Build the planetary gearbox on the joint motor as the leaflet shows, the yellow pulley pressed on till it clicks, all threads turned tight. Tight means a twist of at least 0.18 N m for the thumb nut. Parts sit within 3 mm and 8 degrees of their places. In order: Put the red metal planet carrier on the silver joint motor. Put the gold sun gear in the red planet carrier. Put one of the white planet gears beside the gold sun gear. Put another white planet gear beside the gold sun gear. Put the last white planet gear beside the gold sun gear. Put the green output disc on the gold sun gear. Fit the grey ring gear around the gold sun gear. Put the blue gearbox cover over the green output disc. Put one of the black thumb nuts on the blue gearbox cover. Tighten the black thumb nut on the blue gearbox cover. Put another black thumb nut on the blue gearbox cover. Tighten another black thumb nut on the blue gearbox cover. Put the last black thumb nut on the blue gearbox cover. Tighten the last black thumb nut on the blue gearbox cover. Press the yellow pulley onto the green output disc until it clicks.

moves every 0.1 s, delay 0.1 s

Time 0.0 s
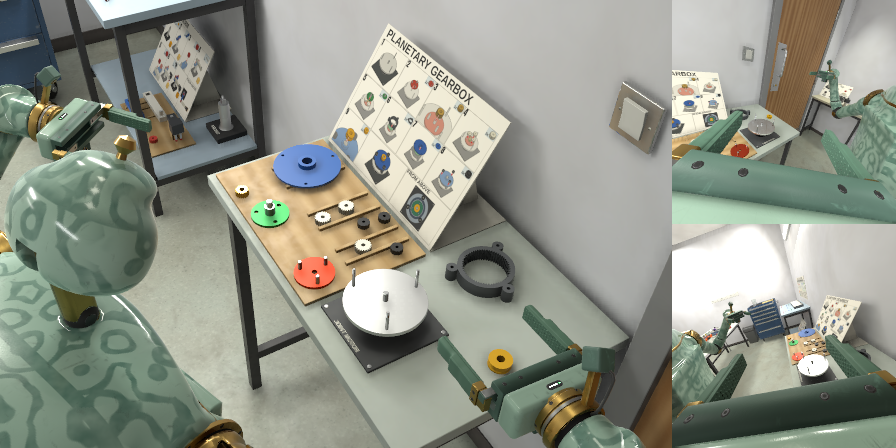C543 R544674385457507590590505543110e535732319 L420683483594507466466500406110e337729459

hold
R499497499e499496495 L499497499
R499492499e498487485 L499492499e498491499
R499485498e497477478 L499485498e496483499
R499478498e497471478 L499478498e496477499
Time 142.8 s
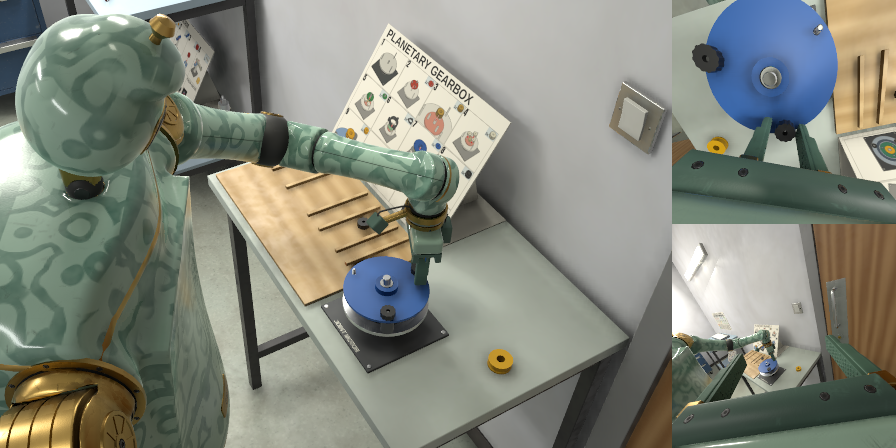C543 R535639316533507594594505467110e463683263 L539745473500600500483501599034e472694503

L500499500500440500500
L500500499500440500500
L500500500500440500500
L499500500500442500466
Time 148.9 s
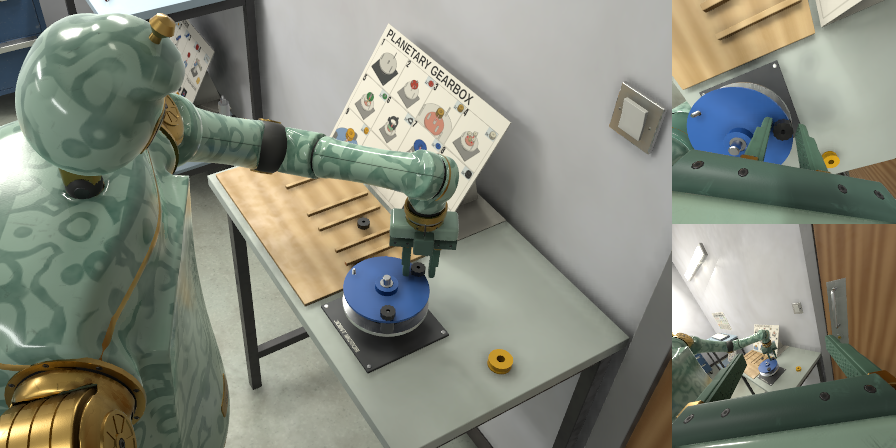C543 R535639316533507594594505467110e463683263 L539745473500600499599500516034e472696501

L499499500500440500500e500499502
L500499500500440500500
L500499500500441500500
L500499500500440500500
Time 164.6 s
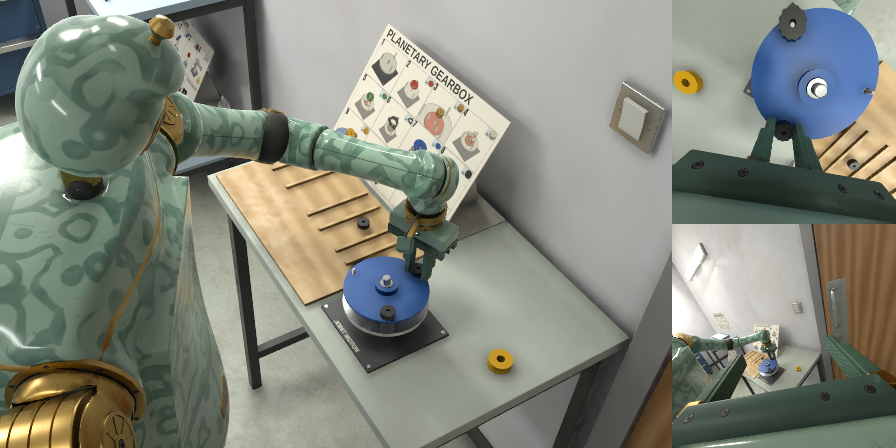C543 R535639316533507594594505467110e463683262 L538745473500600499430500571025e472693504

L501500500500562500500
L501500499499562500500
L501500499499561500500e499504497
L501500499499562500500
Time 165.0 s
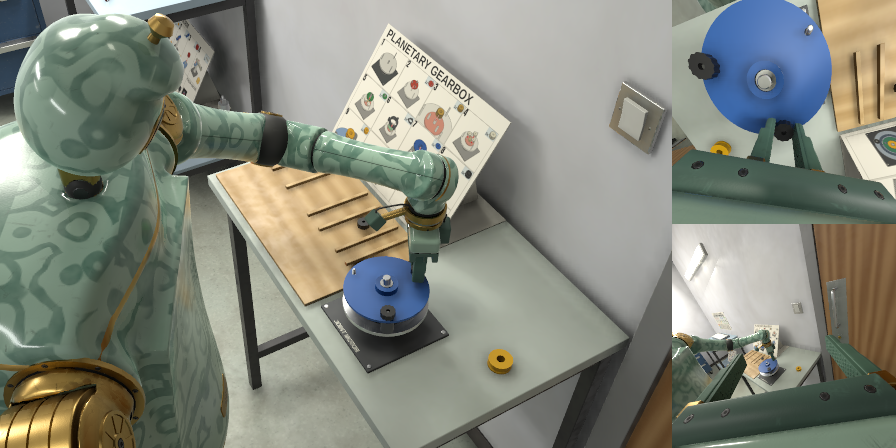C543 R535639316533507594594505467110e463683263 L538745473500600500511500599025e472694503

L501500499499563500500
L501500499499562500500
L501500498499562500500e499505497
L501500498499562500500
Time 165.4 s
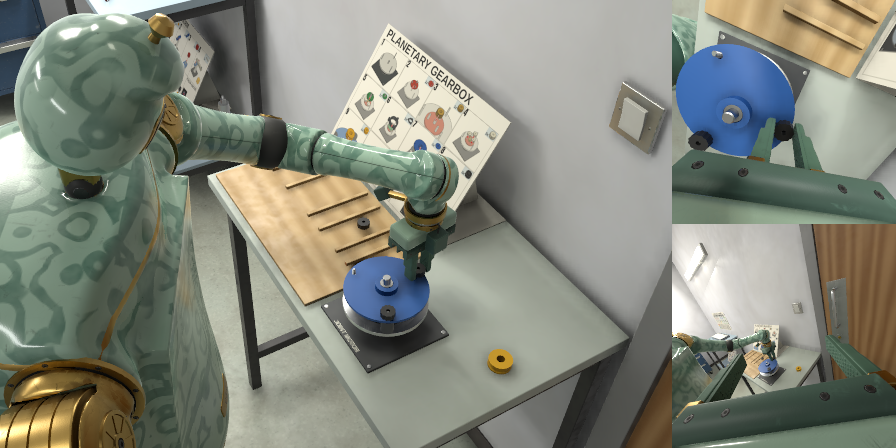C543 R535639316533507594594505467110e463683263 L538745473500600500585500553025e472695502

L501500498499562500500
L501500498499563500500
L501500498499563500500e499505496
L500500498499561500500
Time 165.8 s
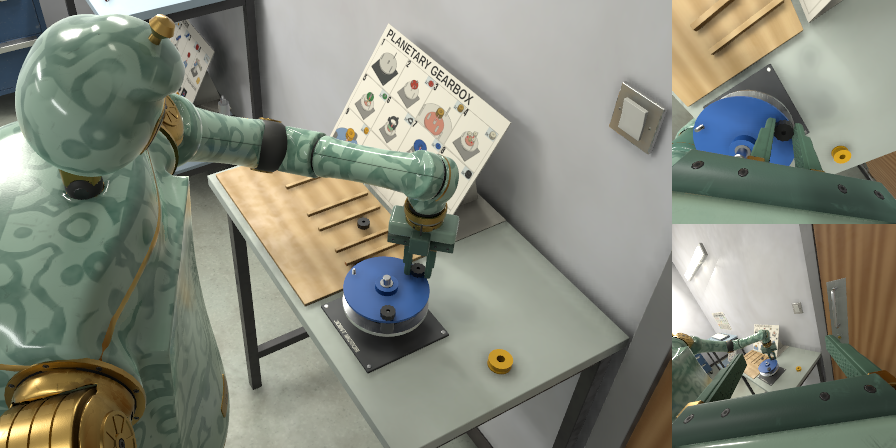C543 R535639316533507594594505467110e463683263 L538745473500600500590500457025e471697501

L500500498499562500500
L500500498499562500500
L500500499499560500500e499504496
L500500499499546500500
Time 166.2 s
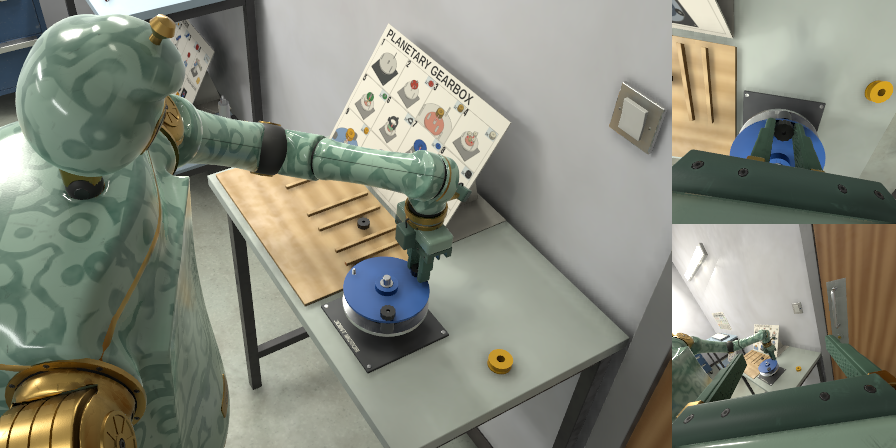C543 R535639316533507594594505467110e463683262 L538745473500600500534500406025e471697500

L500500499499531500500
L500500499500521500500
L500499499500516500500
L500499499499514500500
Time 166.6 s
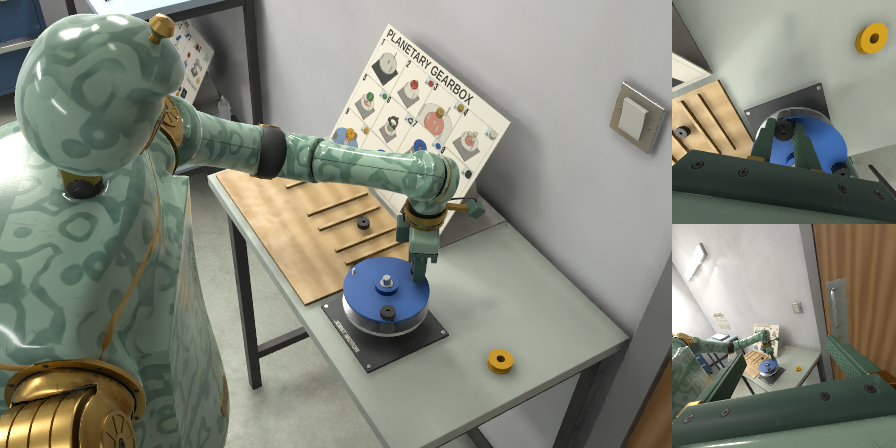C543 R535639316533507594594505467110e463683263 L538745473500600500491500400025e471698499

L500499499500514500500
L500499499500515500500
L500499499499515500500
L500499499500514500500
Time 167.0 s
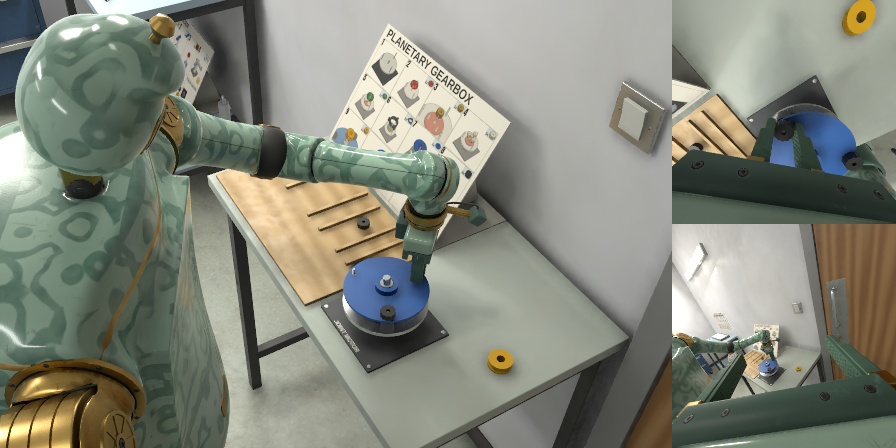C543 R535639316533507594594505467110e463683263 L538745473500600500470500404025e471698499

L500499499500514500500
L500499500499513499500
L500499500499512499500
L500499500500508500500
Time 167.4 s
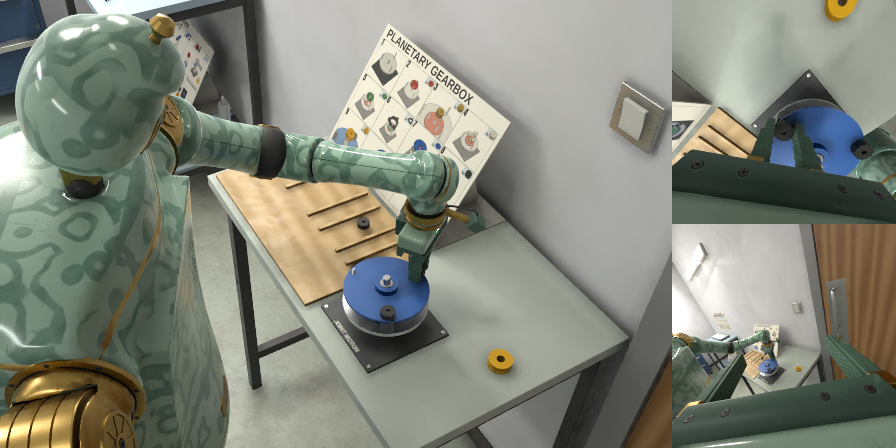C543 R535639316533507594594505467110e463683263 L538745473501600499453500412025e471698499

hold
hold
L500499500500506500500
L500499500500511500500e499503498
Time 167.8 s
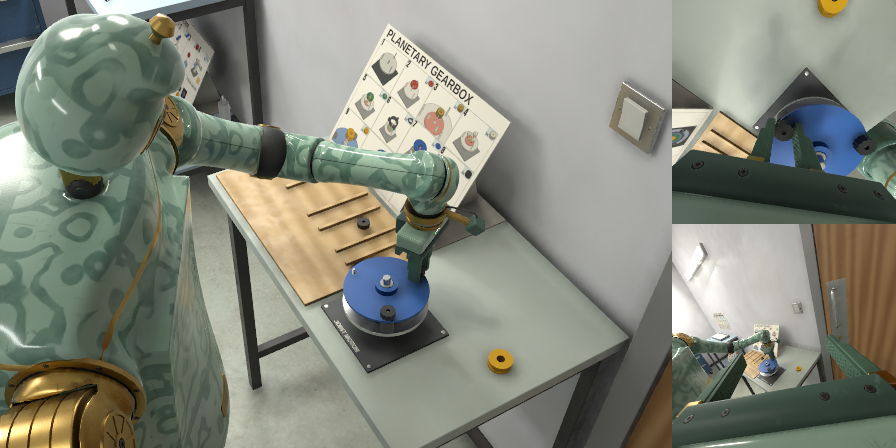C543 R535639316533507594594505467110e463683263 L538745473500600499448500415025e471698499

L500499500500513500500
L500499500500512500500
L500499500500508500500
hold
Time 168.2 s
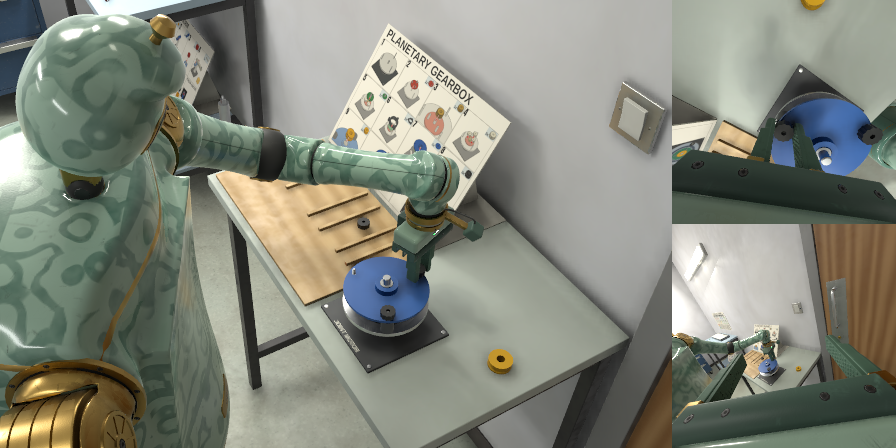C543 R535639316533507594594505467110e463683262 L539745473500600499434500425025e471699499

hold
L499499500500506500500
L499499500500512500500
L500499500500514500500
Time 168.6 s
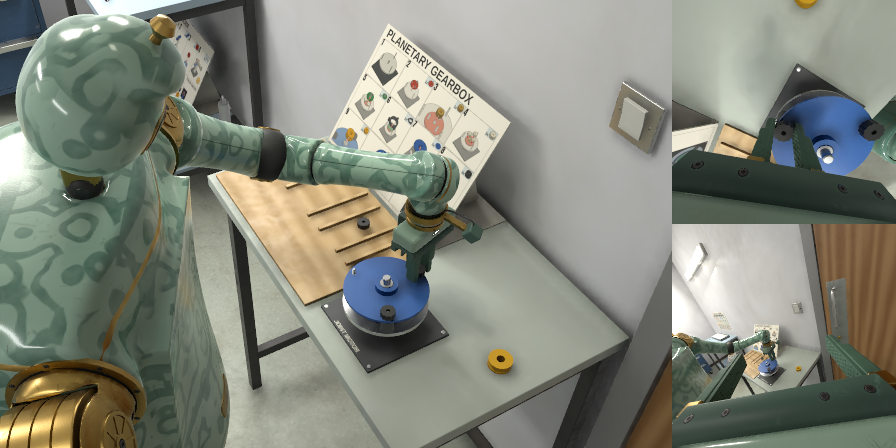C543 R535639316533507594594505467110e463683262 L538745473500600500429500429025e471699499

L500499500499512500500
L500499500499507500500
L500499500500503500500
hold
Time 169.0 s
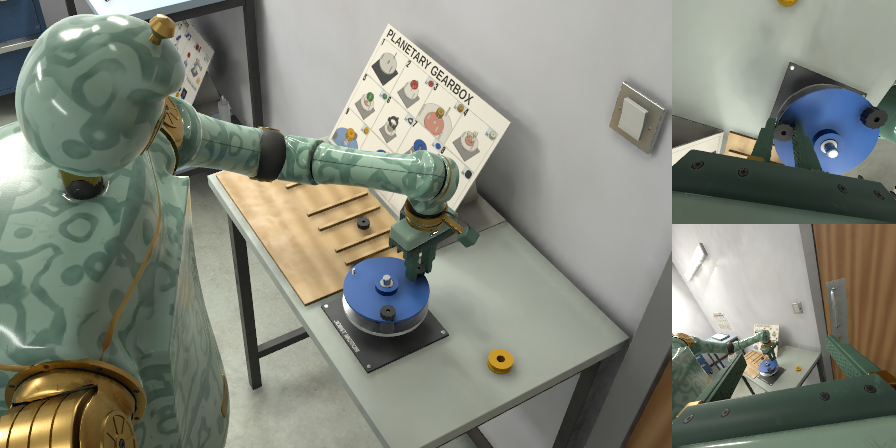C543 R535639316533507594594505467110e463683263 L538745473500600499421499439024e471699499

hold
L500499500500497500510
L500499500500491500500
L500500500500474500500
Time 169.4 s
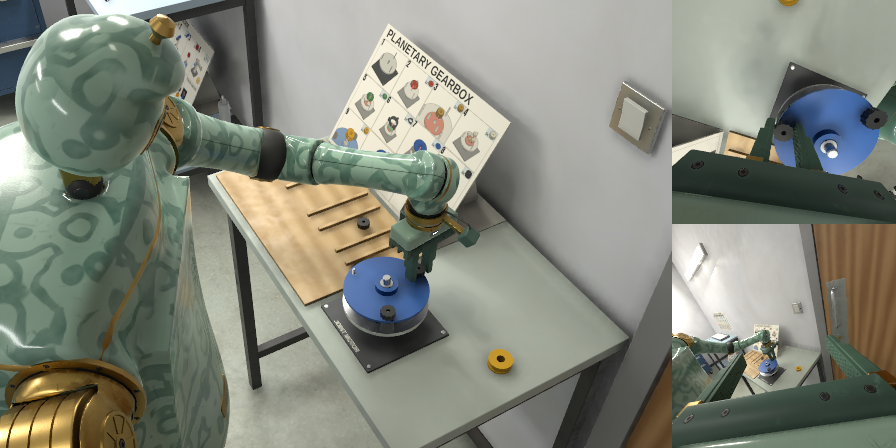C543 R535639316533507594594505467110e463683263 L539745473500600499424500435034e471699499

L499500500500458500500e499500500
L499500501500450500500
L499500500500449500500
L500500500500448500500
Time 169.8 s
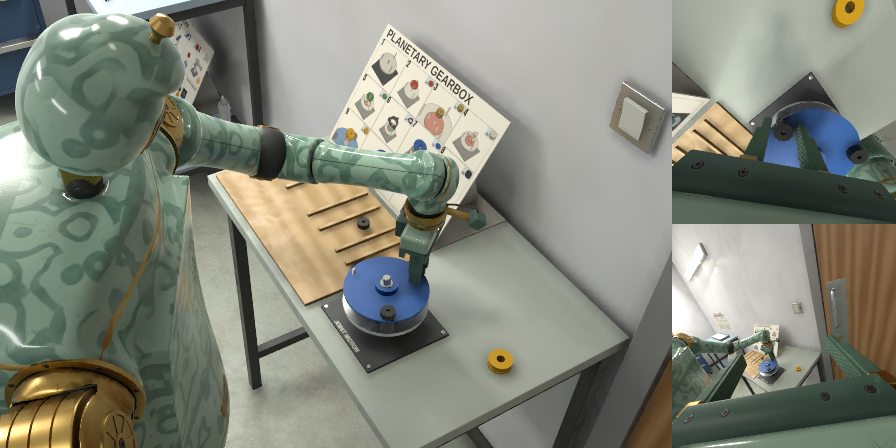C543 R535639316533507594594505467110e463683263 L538745473500600499471499404034e471699499

L500499500500449500500e501500501
L500499500500449500500
L499500499500448500500
L499500500501448500500
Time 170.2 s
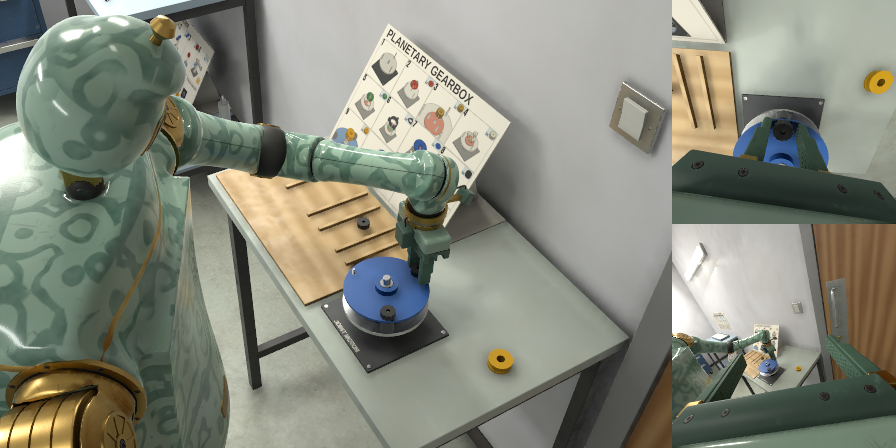C543 R535639316533507594594505467110e463683263 L538745473500600499544499410034e471698500

L500499500500449500500
L500499500500449500500e501499500
L500500500500452501466
L499500500500465501500
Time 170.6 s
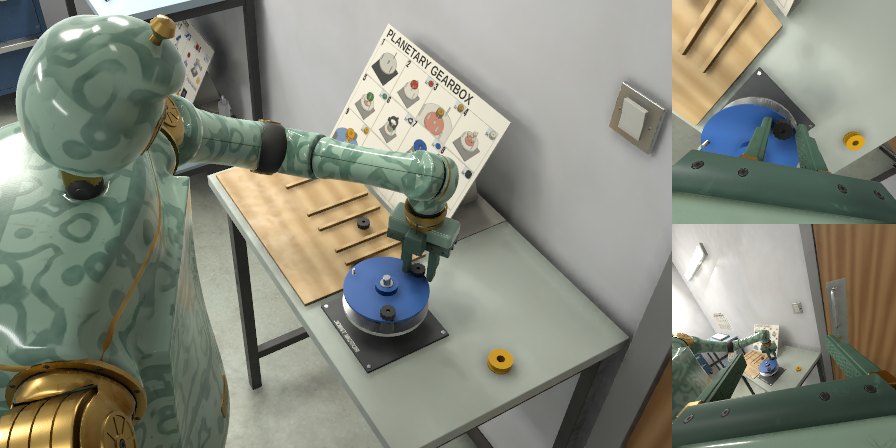C543 R535639316533507594594505467110e463683263 L538745473500600499596500472025e471697501

L501499500500482500500
L501499500500493500500
hold
hold
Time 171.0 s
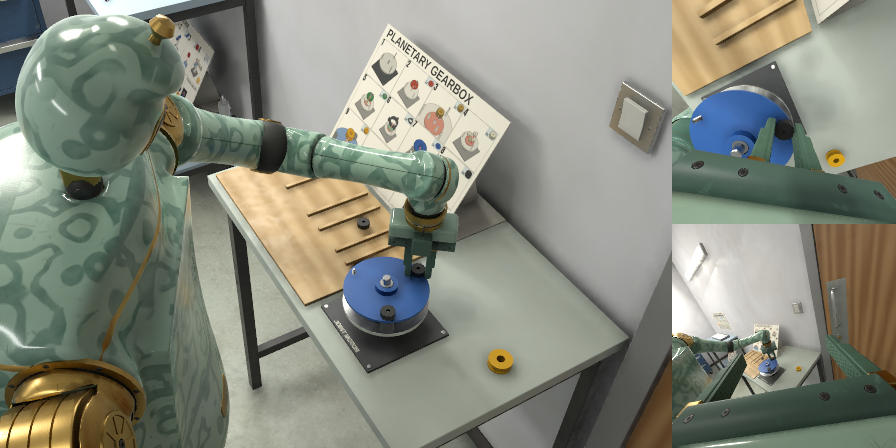C543 R535639316533507594594505467110e463683262 L538745473500600499599500488025e471697501

L500499500500504500500
L501499500500511500500
L501499500500530500500
L501499500500548499500e499504497
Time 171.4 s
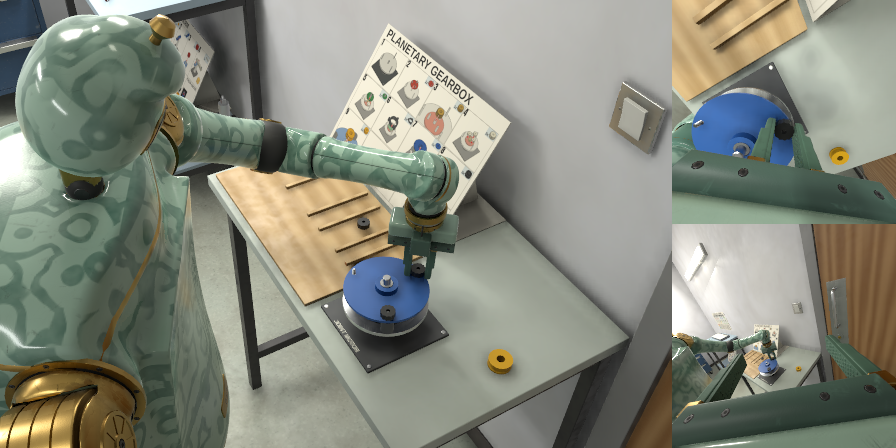C543 R535639316533507594594505467110e463683262 L538745473500600499597500477024e471696501

L501499500499557499500
L501499500500559500500
L501499500500560500500
L501499499500558499500e499504497
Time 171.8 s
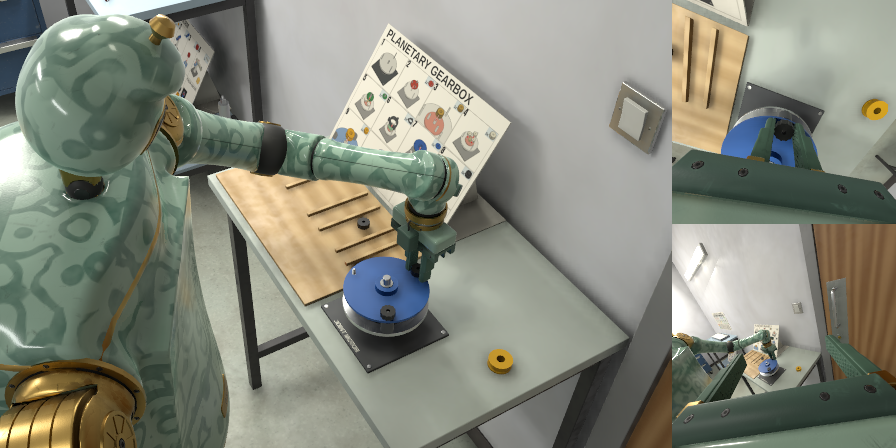C543 R535639316533507594594505467110e463683263 L538745473500600500553500415026e471697500

L500499499499546499500
L500499499499531500500
L500500499500522500500
L500500499500517500500
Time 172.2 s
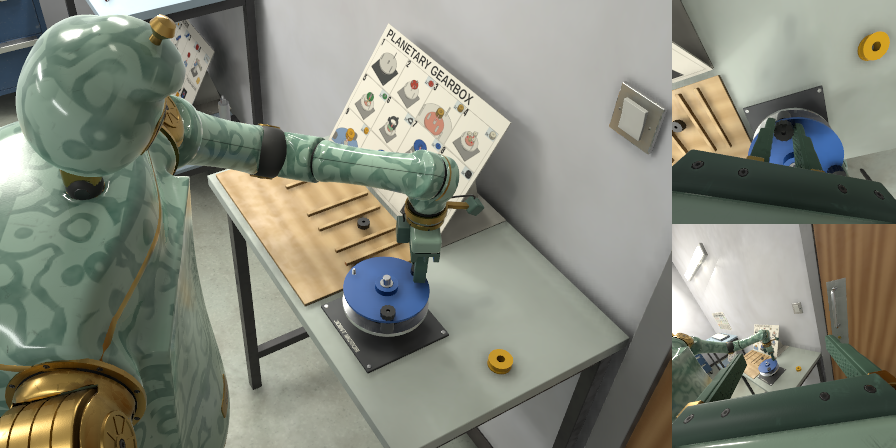C543 R535639316533507594594505467110e463683262 L539745473500600499497499400025e471698500

L499500499500516500500
L499500499500515500500
L499500499500515500500
L500500499499515500500
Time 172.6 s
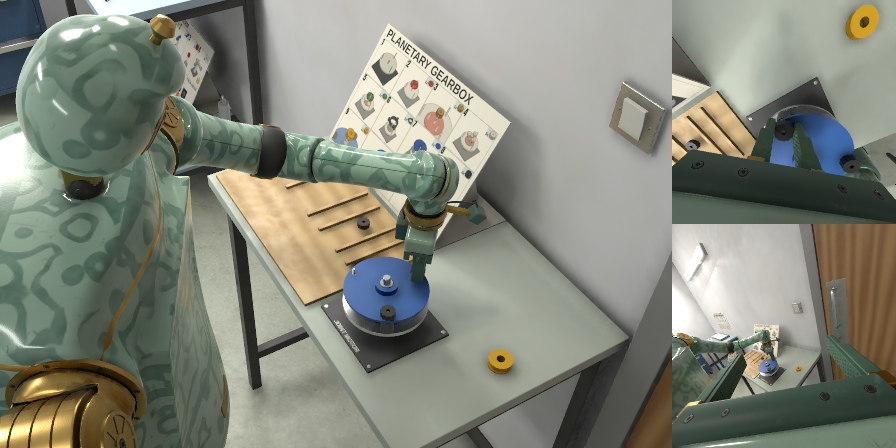C543 R535639316533507594594505467110e463683263 L538745473500600500475500403025e471698500

L500499499499515500500
L500499500500515500500
L499499500500514500500
L499499500500513500500
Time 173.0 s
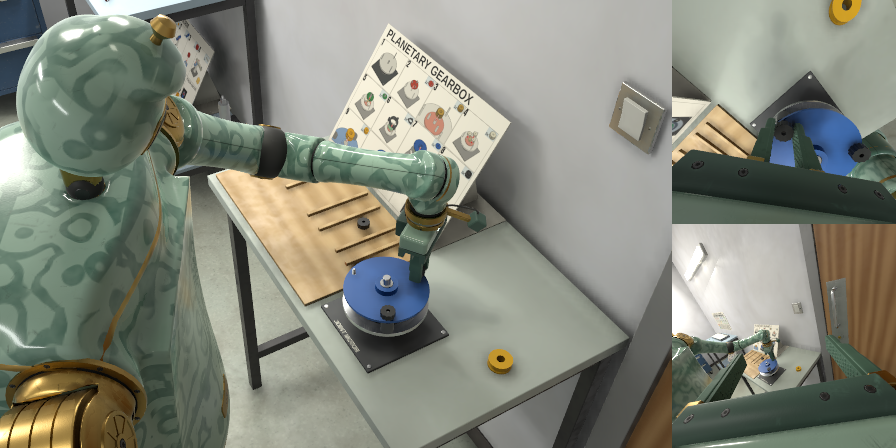C543 R535639316533507594594505467110e463683262 L539745473500600499456499410025e471698500

L499499500500508500500
hold
hold
L500500500500501500510
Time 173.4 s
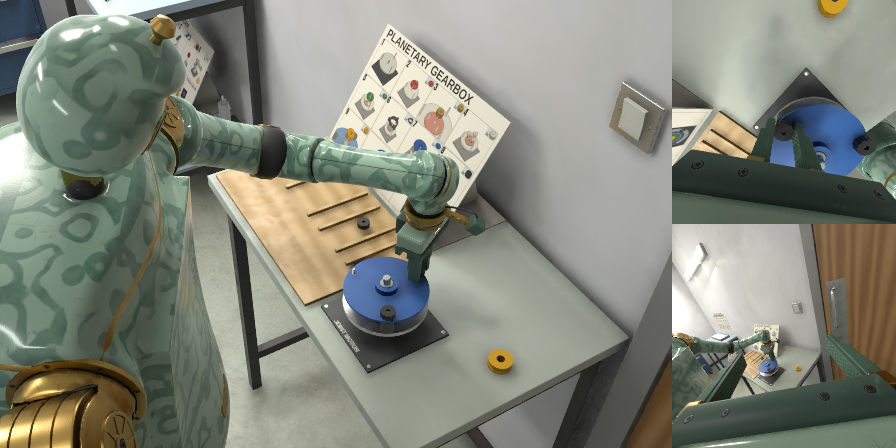C543 R535639316533507594594505467110e463683262 L538745473500600499449499414025e471698500

hold
hold
L500499500
hold
hold
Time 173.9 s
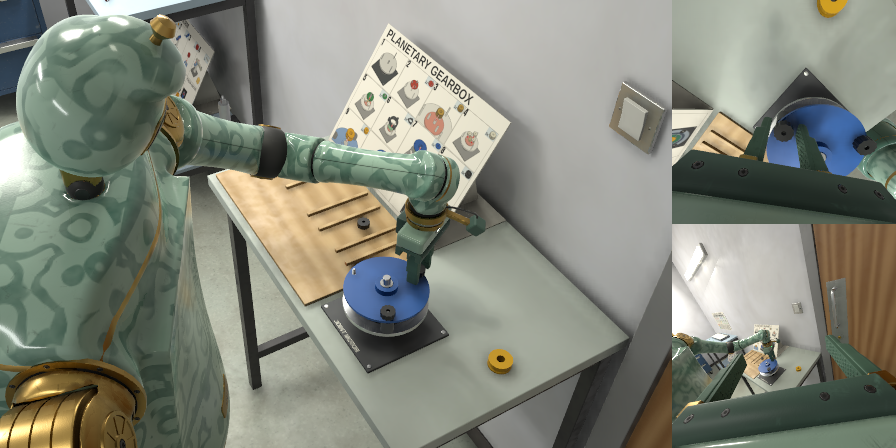C543 R535639316533507594594505467110e463683262 L539745473500600499448499415035e471698499

hold
L499490500e500498501
L498482502500497500500
L494482513500483500500
L489490526500467500500
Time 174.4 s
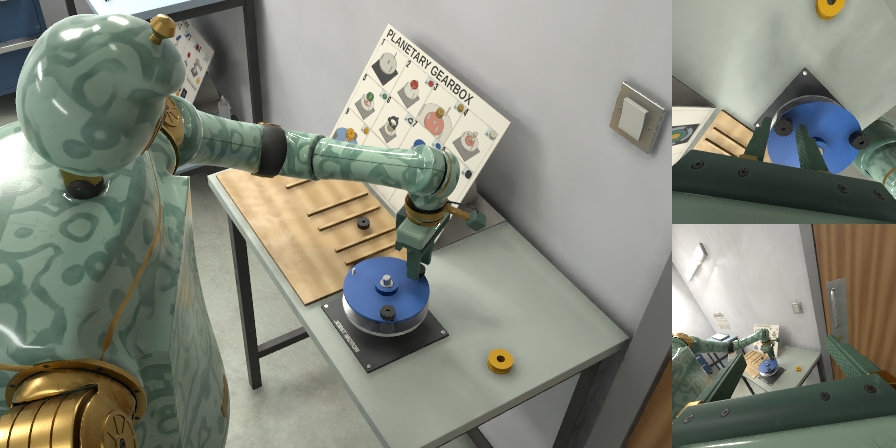C543 R535639316533507594594505467110e463683263 L538740474500600499452499413035e471696502

L485498534500458500500
L483504538500454500503e476492520
L482508538500453500500
L482510538500453500500
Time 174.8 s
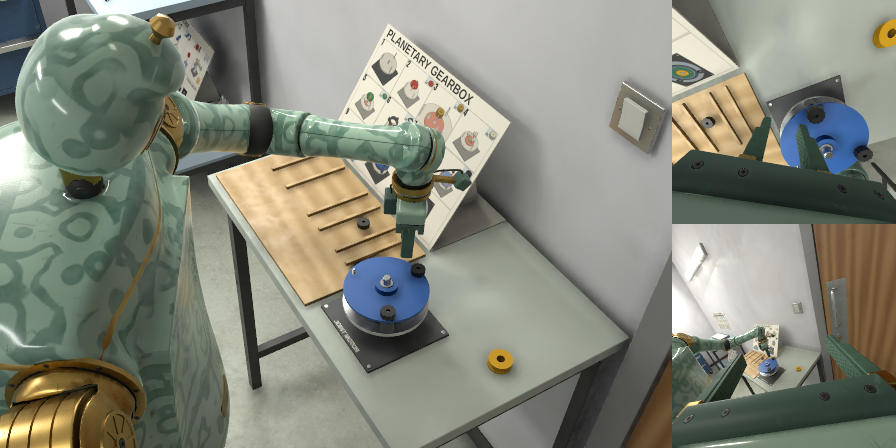C543 R535639316533507594594505467110e463683263 L533739486501600499502499400038e464693509

L483510538500453500500
L483511538500453501500
L483512538501453501500
L483512537501454500500e481493509
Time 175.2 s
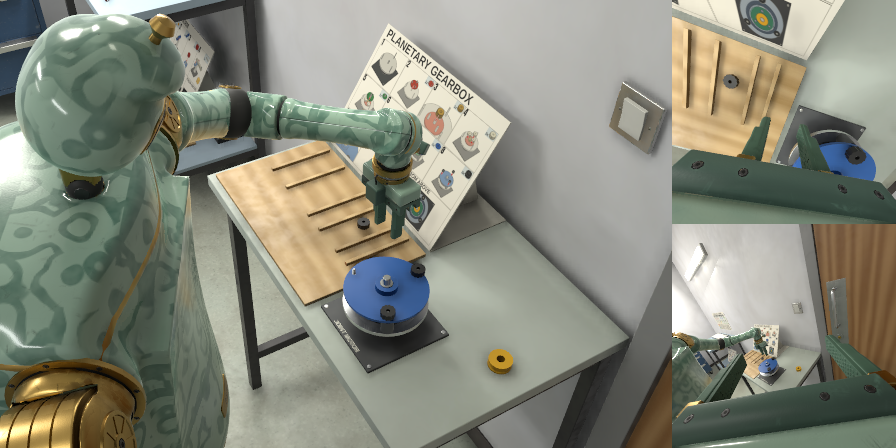C543 R535639316533507594594505467110e463683263 L525744502501600499566499425038e454688516

L483513537501453500500
L483514536500454500500
L485515534500456500500
L487516528501462501500
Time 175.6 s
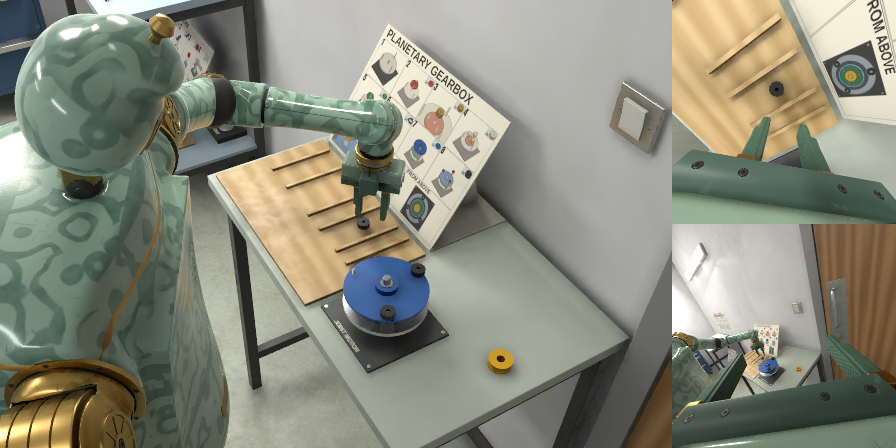C543 R535639316533507594594505467110e463683263 L518749518501600500599499483038e446685519

L492518517501475501500
L497516506500489500500
L499510500
L500503500501499500500
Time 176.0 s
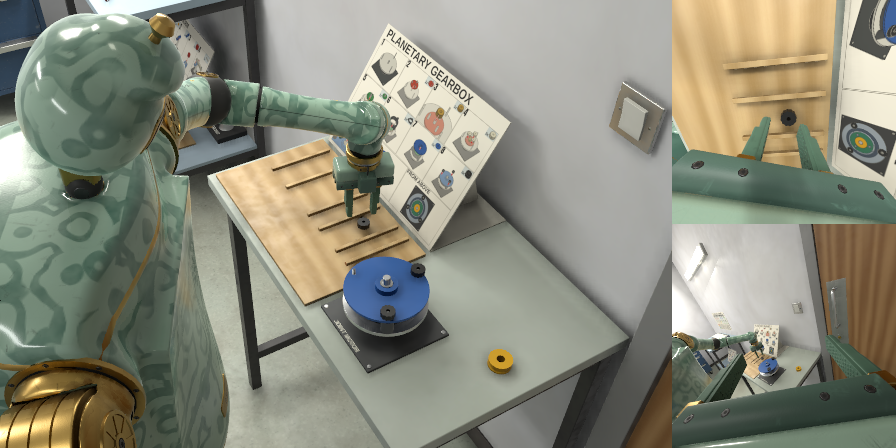C543 R535639316533507594594505467110e463683263 L515757526500600499598500521038e444686519

L500500500501500500500
hold
hold
L503510501500495500500
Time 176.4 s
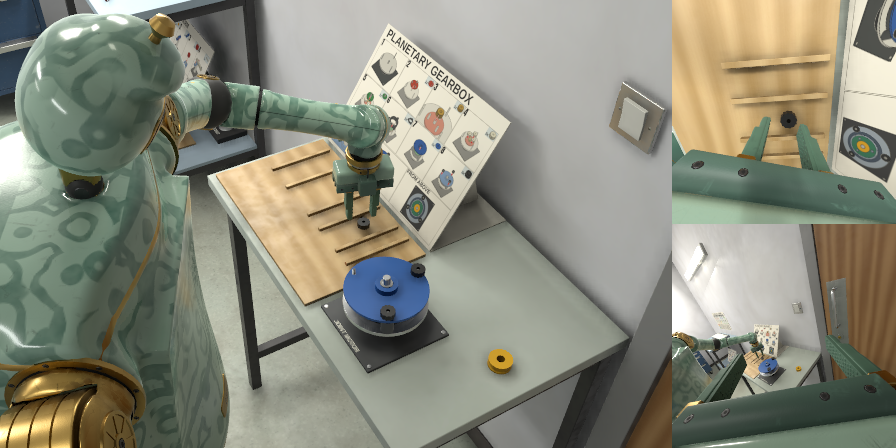C543 R535639316533507594594505467110e463683263 L515758526500600500598500522038e444686519

L506520501500490500500
L506521500500492500500
L503515500
L500508500
